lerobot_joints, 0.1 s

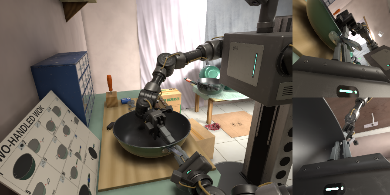R joints 84 -6 -127 56 25 43 -170, 535 215 89, -31 91 -28, 0 30 95, 12. L joints 56 58 -93 86 19 58 -67, 523 247 76, 13 -99 8, -72 -4 69, 7. Torso joints 596. Base. Camera 695 733 475, -14 -92 -36, -98 17 -5
{"right_j1.pos": 83.5, "right_j2.pos": -5.8, "right_j3.pos": -127.1, "right_j4.pos": 55.6, "right_j5.pos": 25.0, "right_j6.pos": 42.8, "right_j7.pos": -170.1, "right_grip.pos": 11, "left_j1.pos": 55.7, "left_j2.pos": 58.3, "left_j3.pos": -92.9, "left_j4.pos": 85.8, "left_j5.pos": 18.7, "left_j6.pos": 58.1, "left_j7.pos": -67.1, "left_grip.pos": 6, "t1.pos": 595.8, "forward.pos": 0.0, "left.pos": 0.0, "turn_left.pos": 0.0}

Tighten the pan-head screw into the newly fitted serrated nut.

{"right_j1.pos": 83.3, "right_j2.pos": -6.2, "right_j3.pos": -127.0, "right_j4.pos": 55.0, "right_j5.pos": 24.8, "right_j6.pos": 42.9, "right_j7.pos": -170.0, "right_grip.pos": 11, "left_j1.pos": 55.7, "left_j2.pos": 58.2, "left_j3.pos": -93.0, "left_j4.pos": 85.8, "left_j5.pos": 18.6, "left_j6.pos": 57.9, "left_j7.pos": -67.1, "left_grip.pos": 0, "t1.pos": 595.7, "forward.pos": 0.0, "left.pos": 0.0, "turn_left.pos": 0.0}
